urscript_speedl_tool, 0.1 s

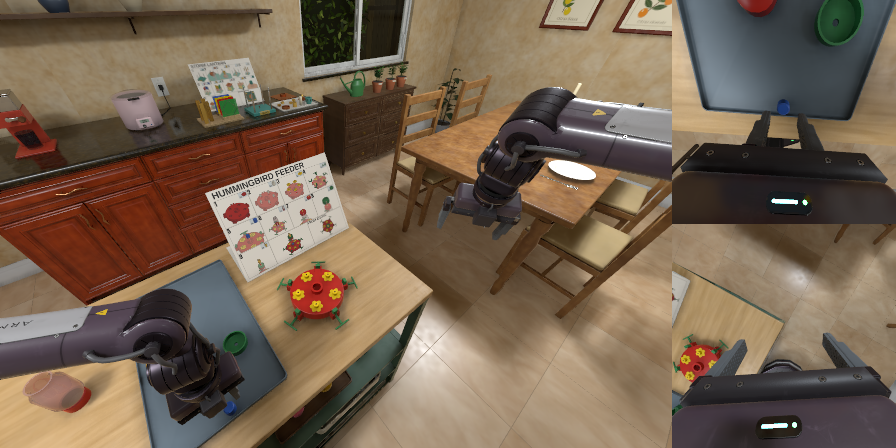R 305 395 432, 9 96 28, 95 1 -32, 110. L -228 608 146, 0 100 0, 79 0 62, 38. Base. Camera 678, 0 66 75, 100 0 0

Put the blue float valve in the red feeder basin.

speedl(in_tool([0.000, 0.000, 0.000, 0.00, 0.00, 0.00]), a=5) # right
rq_move(0) # right
speedl(in_tool([0.006, 0.000, 0.053, 0.00, 0.00, 0.00]), a=5) # left
rq_move(166) # left
set_base([0.000, 0.000, 0.00])
